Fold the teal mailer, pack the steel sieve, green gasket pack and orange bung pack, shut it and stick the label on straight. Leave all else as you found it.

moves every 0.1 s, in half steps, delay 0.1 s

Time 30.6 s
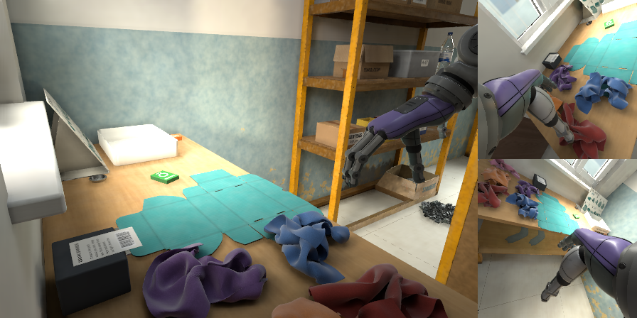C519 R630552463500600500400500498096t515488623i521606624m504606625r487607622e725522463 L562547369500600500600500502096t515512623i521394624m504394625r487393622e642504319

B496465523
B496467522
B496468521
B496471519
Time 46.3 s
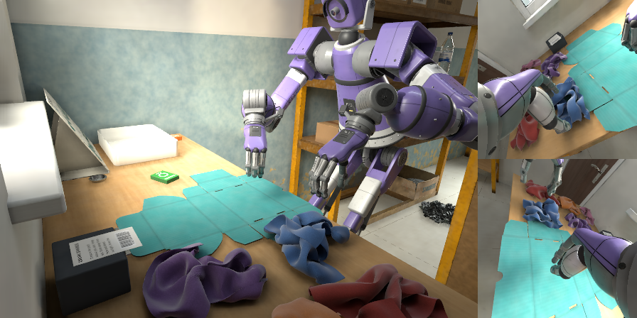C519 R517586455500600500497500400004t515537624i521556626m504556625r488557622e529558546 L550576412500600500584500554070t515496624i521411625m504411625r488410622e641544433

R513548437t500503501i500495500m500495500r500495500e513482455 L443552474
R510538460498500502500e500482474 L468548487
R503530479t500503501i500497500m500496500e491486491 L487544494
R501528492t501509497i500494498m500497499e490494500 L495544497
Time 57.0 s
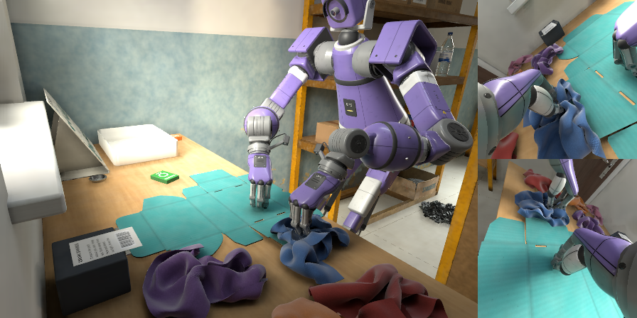C519 R519600442500600499497499400000t514546623i521550625m504549624r487551622e530554540 L538594404500600500584500554000t514461625i520446626m503448626r488453622e631551437

L498472500
L498480500t505467484
hold
hold
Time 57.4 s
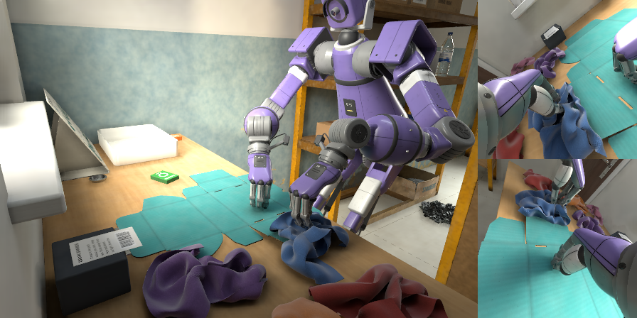C519 R519600442500600499497499400000t514546623i521550625m504549624r487551622e530554540 L538589405500600500584500554000t514460625i520446626m503448625r488453622e631550436

hold
hold
hold
hold
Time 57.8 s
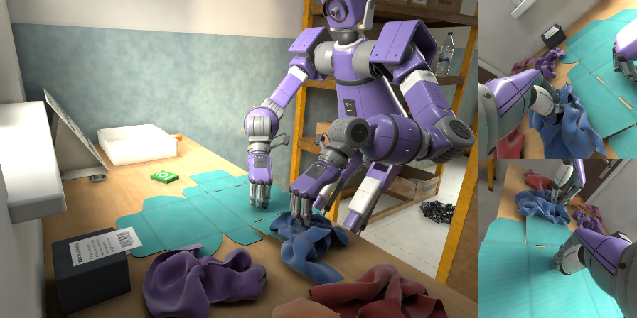C519 R519600442500600499497499400000t514546623i521550625m504549624r487551622e530554540 L538589404500600500584500554000t514460625i520446626m503448625r488453622e631550436

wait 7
L500500498
L503500493
L505500491
L506502489
L506502489
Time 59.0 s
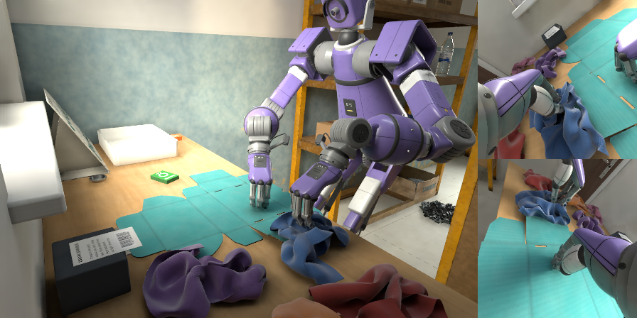C519 R519600442500600499497499400000t514546623i521550625m504549624r487551622e530554540 L539590404500600500584500554000t515460625i520445626m503448625r488453622e631549436

L508502487
L508500487
L508500487
L508500487
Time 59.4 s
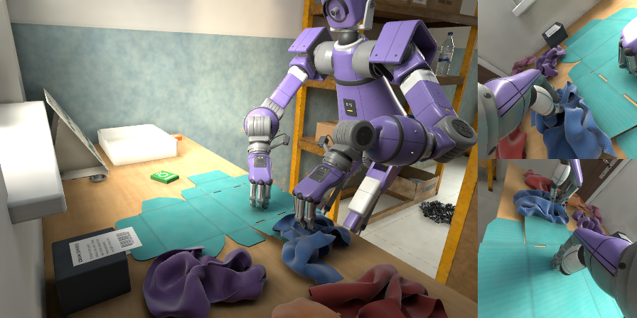C519 R519600442500600499497499400000t514546623i521551625m504549624r487551622e530554540 L540590402500600500584500554000t515460625i520445626m503448625r488453622e632549435

L508500487
L508500485
R500500500500500500500 L498498502
hold
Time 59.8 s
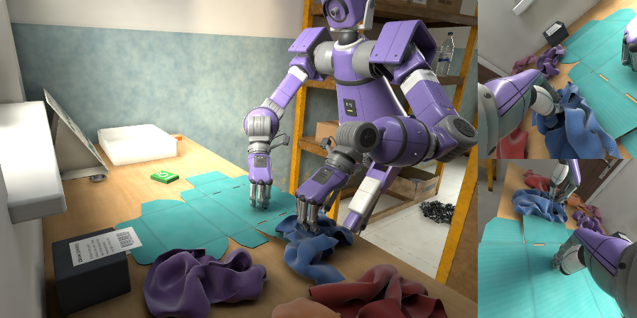C519 R519600442500600499497499400000t514546623i521551625m504549625r487551622e530554540 L541591400500600500584500554000t515460625i520446626m503449625r488453622e633549435

L497498505
R500502500
hold
hold
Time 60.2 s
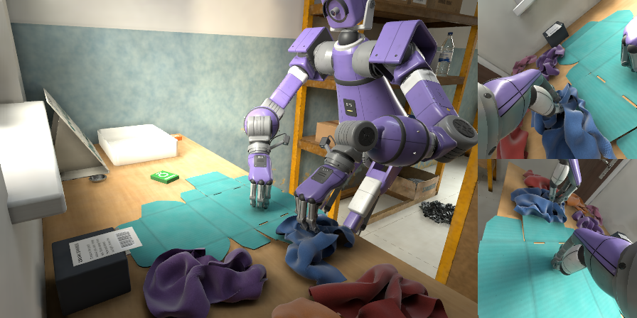C519 R519600442500600499497499400000t514546623i521551625m504549625r487551622e530554540 L541590401500600500584500554000t515460625i520446626m503448625r488453622e633549435

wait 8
R500504500 L500498500
R500510500
R500514500
R500520500
R500526502
R501528504
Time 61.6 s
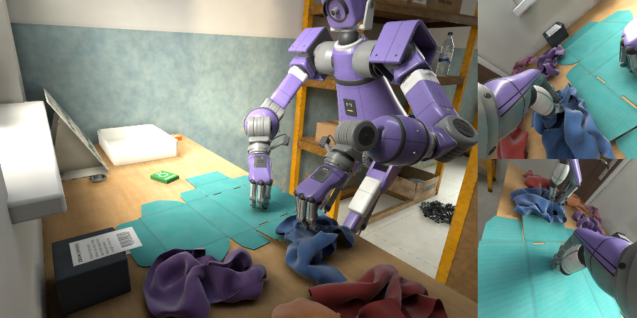C519 R519600441500600498497498400000t513546623i521549625m504549624r487551622e530554539 L541590401500600500584500554000t515460625i520446626m503449625r488453622e632549435

R499530504
hold
hold
R501532504 L500502498
R501534504 L502506500
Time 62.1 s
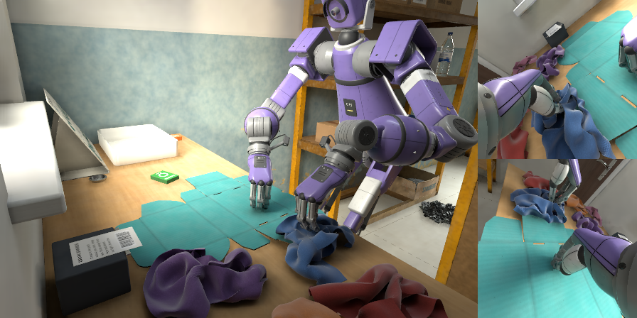C519 R519600441500600497497497400000t513546623i521549625m504549624r487551622e530554539 L541590401500600500584500554000t515460625i520446626m503448625r488453622e633549435

L504510499
L504512499
L502512500
L502512502
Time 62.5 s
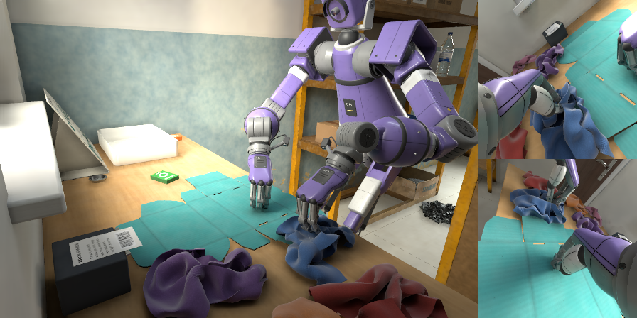C519 R519600441500600497497497400000t513546623i521549625m504549624r487551622e530554539 L542592402500600500584500554000t515460625i520446626m503448625r488453622e634549436

L504512501
L506512499
L506514499
L504512499
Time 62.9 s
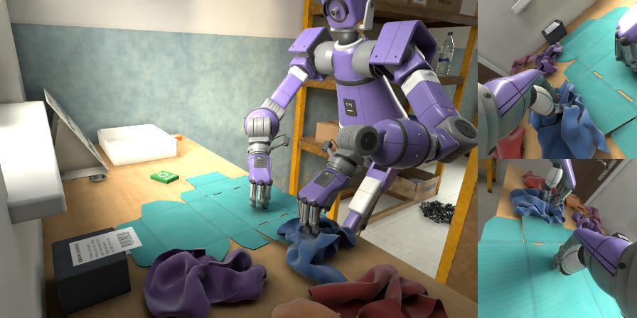C519 R519600441500600497497497400000t513546623i521549625m504549624r487551622e530554539 L543593402500600500584500554000t515460625i520446626m503449625r488453622e635550436

L504512497
L503510495
L505508493
L505508493
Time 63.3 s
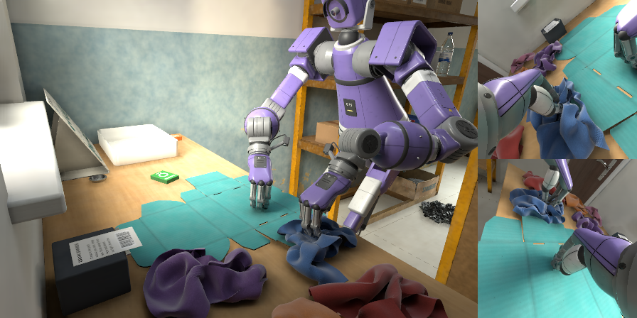C519 R519600441500600497497497400000t513546623i521549625m504549624r487551622e530554539 L544595402500600500584500554000t515460625i520446626m503449625r488453622e636550437

L505508491m501509496
L505508491
L506506489
L508508489
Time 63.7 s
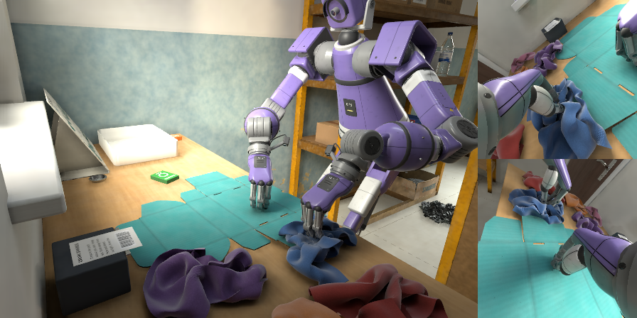C519 R519600441500600497497497400000t513546623i521549625m504549624r487551622e530554539 L545595401499600500584501554000t515460625i520446626m503450625r488453622e637550436

L508508487
L510508486
R499534506 L510506484i499523490
L512506484
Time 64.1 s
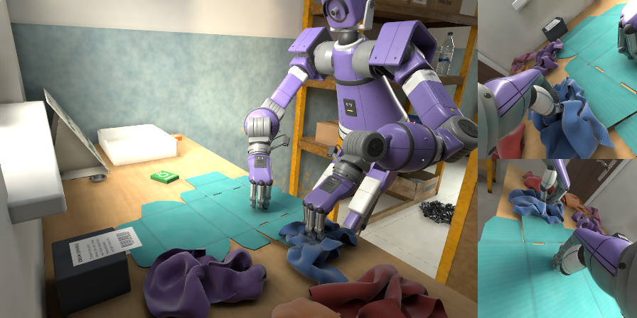C519 R519600441500600497497497400000t513546623i521549625m504549624r487551622e530554539 L546596400499600500584501554000t516460625i520445626m503450625r488453622e638549436

L512506484
L513508482
L512506484
L506504487
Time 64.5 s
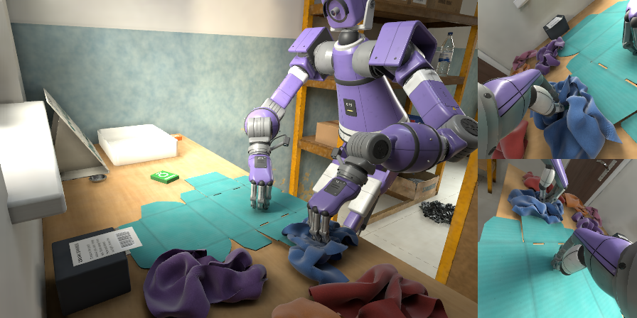C519 R519600441500600497497497400000t513546623i521549625m504549624r487551622e530554539 L548596397500600500584500554000t517459625i522446627m503451624r488453622e639548436

L504504489
L504504487
L506506487
L506504487
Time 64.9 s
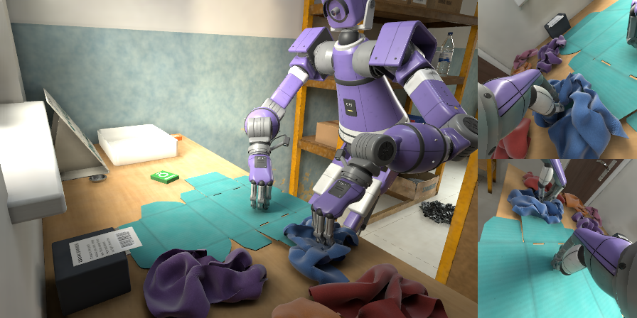C519 R519600441500600497497497400000t513546623i521549625m504549624r487551622e530554539 L550596396500600500584500554000t517459625i522446627m503451624r488453622e640548435

R497536509 L504504487
L504504487
L504504487
L504504487
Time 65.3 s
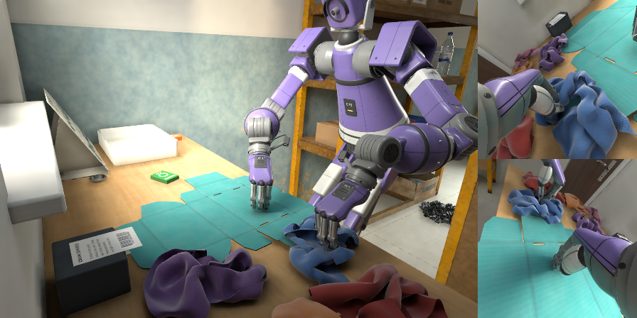C519 R519600441500600497497497400000t513546623i521549625m504549624r487551622e530555539 L551596393500600500584500554000t517459625i522446627m503451624r488453622e640547435

L502504490t502467484
hold
hold
Lm501508496
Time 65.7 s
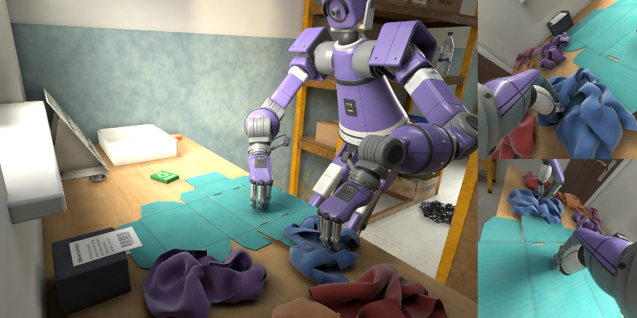C519 R519600441500600497497497400000t513546623i521549625m504549624r487551622e530555539 L552596392500600500584500554000t517459625i522446627m503451625r488453622e640547435

hold
hold
hold
hold
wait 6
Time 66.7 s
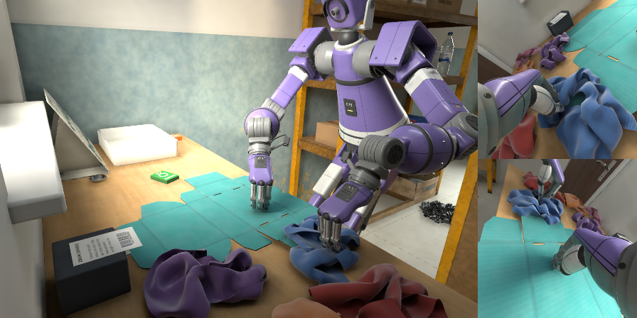C519 R519600441500600497497497400000t513546623i521549625m504549624r487551622e530555539 L552596392500600500584500554000t517459625i522446627m503451624r488453622e640547435

L504504497
L508504499
L510504500
L508502501
L510502500
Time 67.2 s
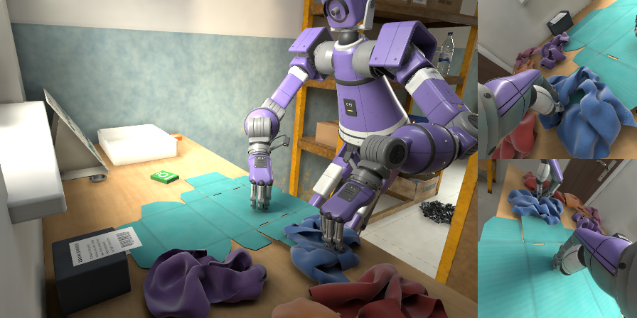C519 R519600441500600497497497400000t513546623i521549625m504549624r487551622e530555539 L554596393500600500584500554000t517459625i522446627m503451624r488453622e643546435

L510502500
L510502498
L508504499
L510504500
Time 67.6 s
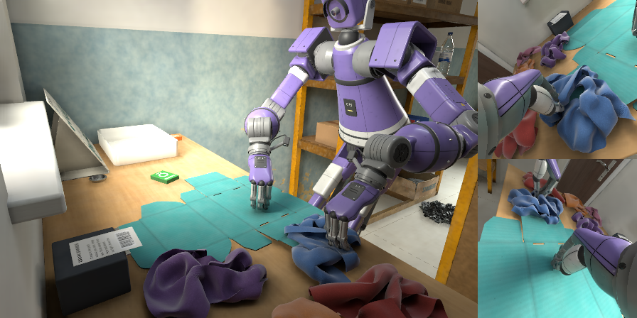C519 R519600441500600497497497400000t513546623i521549625m504549624r487551622e530555539 L556596393500600500584500554000t517459625i522446627m503451624r488453622e645545435

L510502500
L510502500
L508502501
L508502501
